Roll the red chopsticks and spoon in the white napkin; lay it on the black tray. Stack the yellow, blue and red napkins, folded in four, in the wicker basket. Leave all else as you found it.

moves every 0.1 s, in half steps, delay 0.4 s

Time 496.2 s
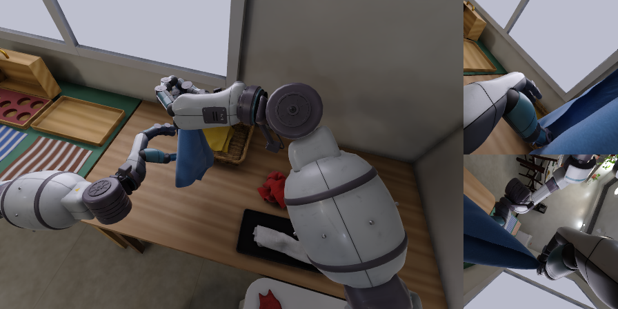C554 R481577348454520586412500453000t517551653i530561655m505563654e566606221 L470638361581529551553500415084t521495653i530390654m506390654e330649312

L497512502
L498504501
hold
hold
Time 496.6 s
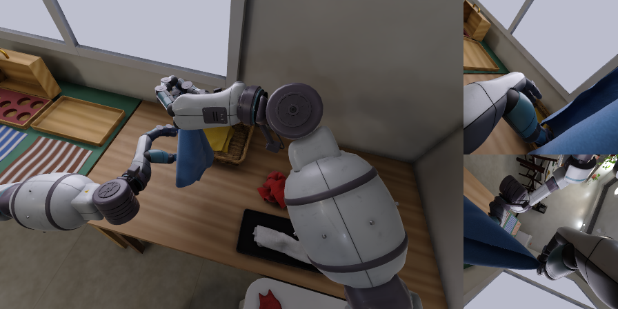C554 R481577348454520586412500453000t517551653i530561655m505563654e566606221 L470641363580529553556500417084t521495653i530390654m506390654e333651312

hold
hold
hold
hold
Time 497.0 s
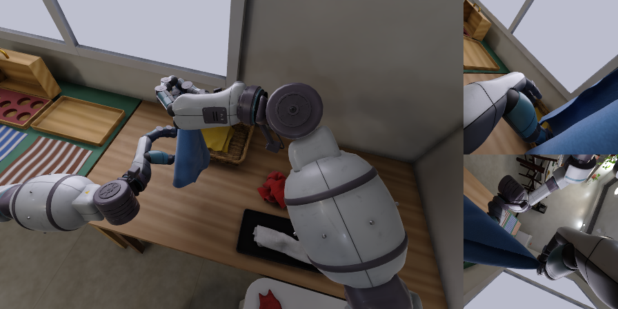C554 R481577348454520586412500453000t517551653i530561655m505563654e566606221 L470642363580529553556500417084t521495653i530390654m506390654e333651311

hold
hold
hold
hold
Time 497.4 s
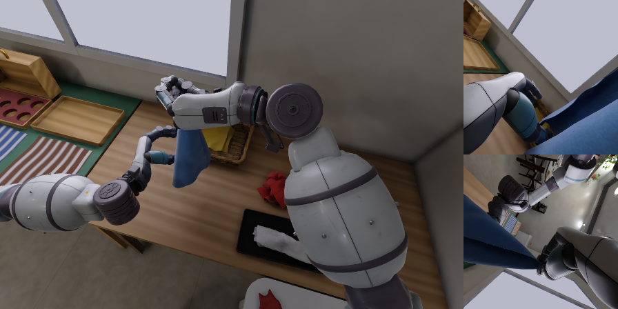C554 R481577348454520586412500453000t517551653i530561655m505563654e566606221 L470642363580529553556500417084t521495653i530390654m506390654e333651311

hold
hold
hold
hold
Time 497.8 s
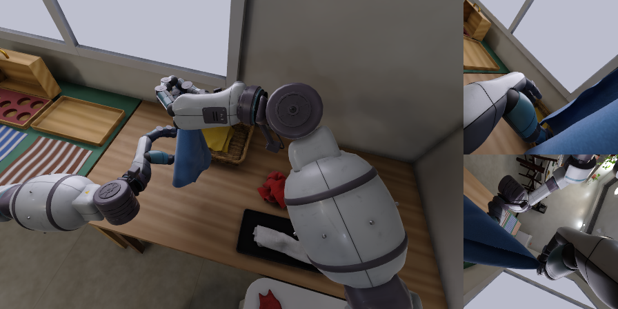C554 R481577348454520586412500453000t517551653i530561655m505563654e566606221 L470642363580529553556500417084t521495653i530390654m506390654e333651311

hold
hold
hold
hold
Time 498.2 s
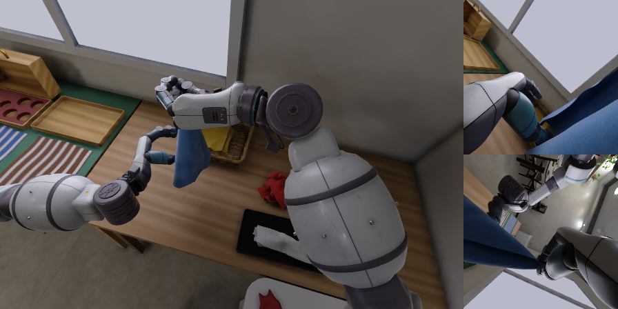C554 R481577348454520586412500453000t517551653i530561655m505563654e566606221 L470642363580529553556500417084t521495653i530390654m506390654e333651311

L501502497i500501500m500501500
Lt500496500i500505500m500504500
L501500494i500506500m500505500
Lt500496500i500505500m500505500
L500502496t500496500i500505500m500505500
L501502497i500505500m500505500
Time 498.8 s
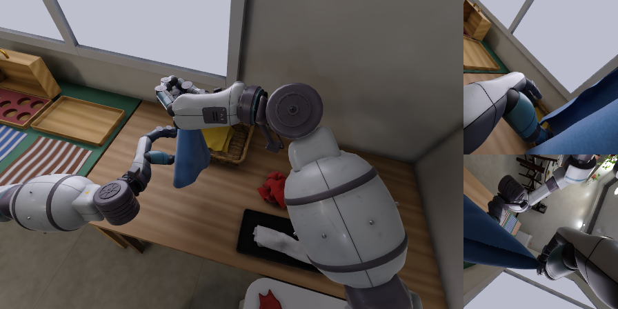C554 R481577348454520586412500453000t517551653i530561655m505563654e566606221 L470643363580529553556500417084t521495653i530390654m506390654e333651311

L502502496t500496500i500505500m500505500
L502500496t500496500i500505500m500505500
L501500494t500496500i500505500m500505500
L500500496t500496500i500505500m500505500
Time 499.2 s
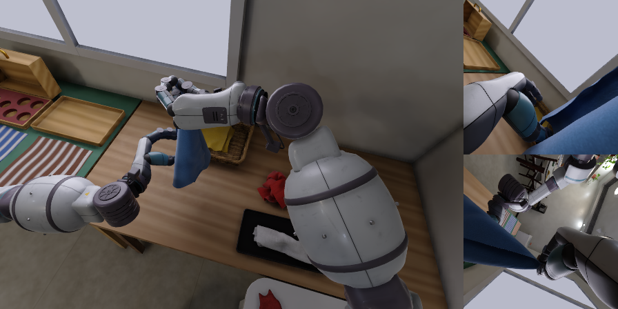C554 R481577348454520586412500453000t517551653i530561655m505563654e566606221 L470643362580529553556500417072t522490653i530398654m506397655e333652311

L500502496t500496500i500505500m500505500
L500502496t500496500i500505500m500505500
L501500494t500496500i500505500m500505500
L502500496t500495500i500505500m500505500
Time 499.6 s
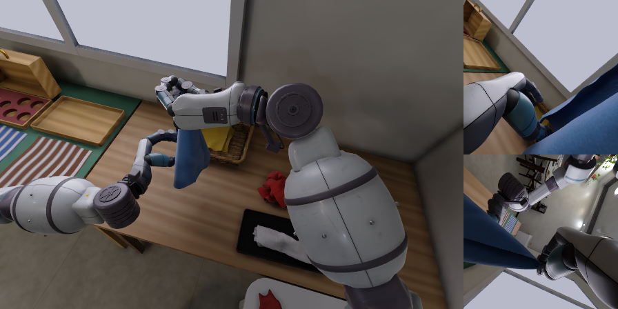C554 R481577348454520586412500453000t517551653i530561655m505563654e566606221 L471643361580529553556500417062t522485653i529404654m506403655e333652310

L502502496t500495500i500505500m500505500
L500502496t500495500i500505500m500505500
L500502496t500495500i500505500m500505500e499498503
L500500496t500495500i500505500m500505500e502498503
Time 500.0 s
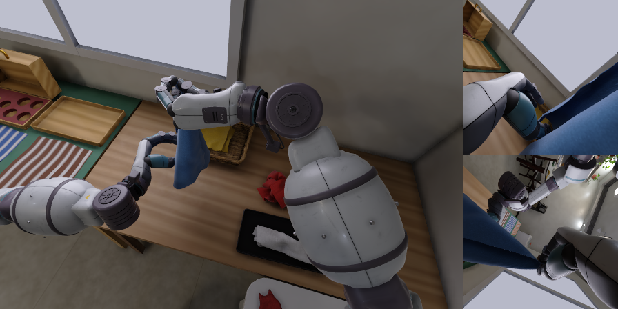C554 R481577348454520586412500453000t517551653i530561655m505563654e566606221 L471643360580529553556500417051t522481653i529410654m506409655e333653310

L501500494t500495500i500505500m500505500e504500502
Lt500495500i500505500m500505500e503500501
L502500496t500494500i500505500m500505500
L501502494t500494500i500505500m500505500
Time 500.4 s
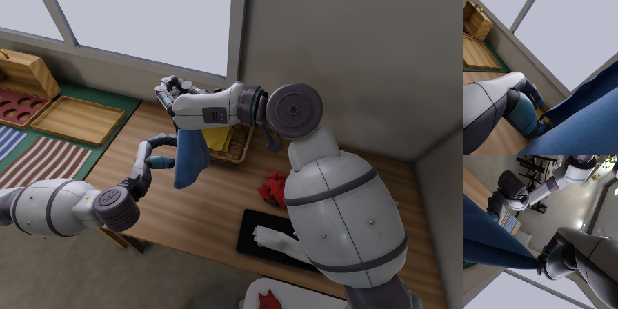C554 R481577348454520586412500453000t517551653i530561655m505563654e566606221 L471643359579529554556500417039t522475654i529416654m506415655e333653310

Lt499494500i500505500m500505500
L501502497t499494500i500505500m500505500
L501500497t500494500i501505500m500505500
Lt500494500i501505500m500505500
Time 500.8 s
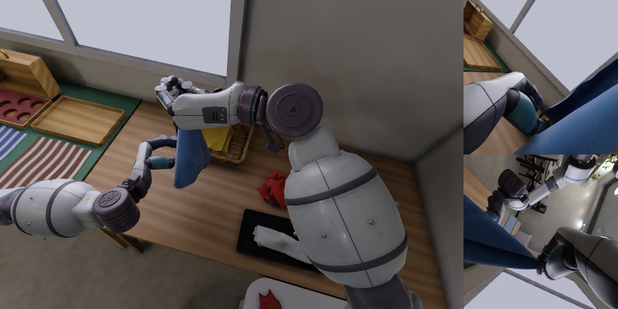C554 R481577348454520586412500453000t517551653i530561655m505563654e566606221 L471643358580529553556500417026t522468654i529422655m506421655e334653310

Lt500494500i500505500m500505500
Lt500494500i500505500m500505500
Lt500494500i500505500m500505500
Lt500494500i500506500m500506500
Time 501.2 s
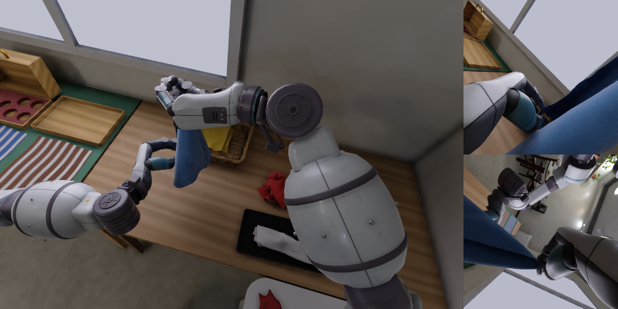C554 R481577348454520586412500453000t517551653i530561655m505563654e566607221 L471644358580529553556500417013t521461654i530428655m506427655e334653310

Lt500494500i500506500m500506500
Lt500494500i500505499m500505500
Lt500495499m500502499
Lt500490497i499508497m500504498
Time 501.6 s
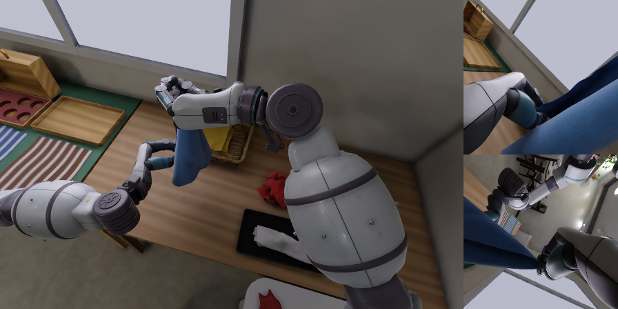C554 R481577348454520586412500453000t517551653i530561655m505563654e566607221 L471644358580529553556500417000t522454654i530434655m506434655e334653310

Lt501484495i499512496m500506497
Lt501480493i499514495m500507497
hold
hold
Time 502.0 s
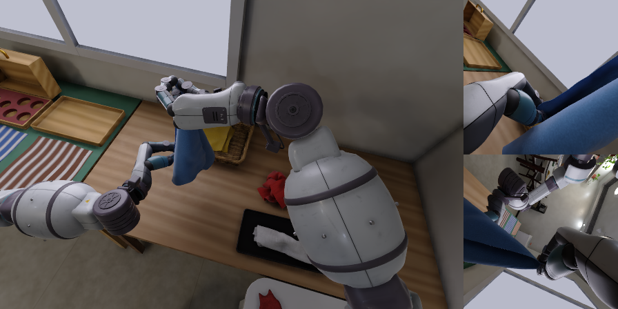C554 R481577348454520586412500453000t517551653i530561655m505563654e566607221 L471644358580529553556500417000t522453655i530435656m506437655e334653310

hold
hold
hold
hold
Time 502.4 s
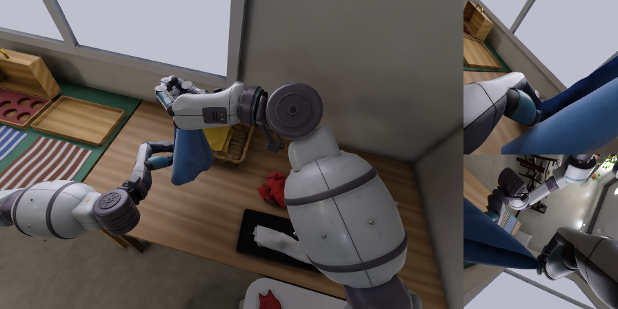C554 R481577348454520586412500453000t517551653i530561655m505563654e566607221 L471644358580529553556500417000t520452654i531436656m506442653e334653310

R507502496493502504500 L489496502500502504500
R514504489488506507500 L479490504501504509500
R517504485485506509500e513492475 L473486505502506511500
R517506485485506509500 L474486504503506512500
